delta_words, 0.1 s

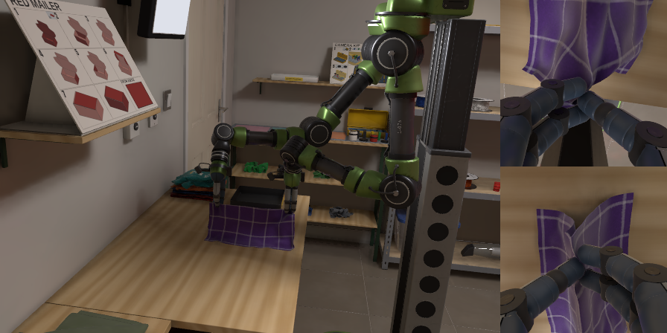R -90 556 1528, 0 100 0, 9 0 100, 0, tips 0 -8 145, 12 4 146, -12 3 146. L 162 556 1495, 0 100 0, 9 0 100, 0, tips 0 4 145, 12 -6 147, -12 -1 145. Base. Camera 678, 1 27 96, 100 -4 0

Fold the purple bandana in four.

R left 8 up 23 near 6 cw 1t500522488i500484492m500484492 L left 8 up 22 near 10 cw 1t500479487i500519491m500513493
